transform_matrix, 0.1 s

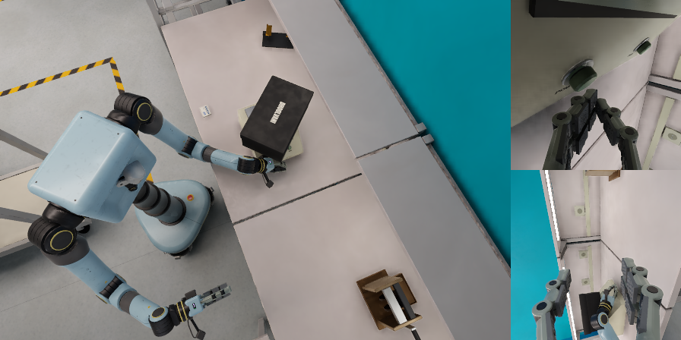R 591 -188 1045, 66 72 -23, -16 -17 -97, 62. L 594 385 842, 62 48 -62, 48 40 78, 0. Camera 649 -56 2103, -13 28 -95, 92 40 -1
right matrix: 0.738 -0.155 0.657 0.591 -0.675 -0.172 0.717 -0.188 0.002 -0.973 -0.232 1.045; gripper: 0.062
left matrix: -0.626 0.476 0.617 0.594 0.779 0.401 0.482 0.385 -0.018 0.783 -0.622 0.842; gripper: 0.000

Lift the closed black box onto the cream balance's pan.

right matrix: 0.738 -0.155 0.657 0.591 -0.675 -0.173 0.718 -0.187 0.002 -0.973 -0.232 1.044
left matrix: -0.548 0.486 0.681 0.599 0.835 0.363 0.413 0.382 -0.046 0.795 -0.605 0.846
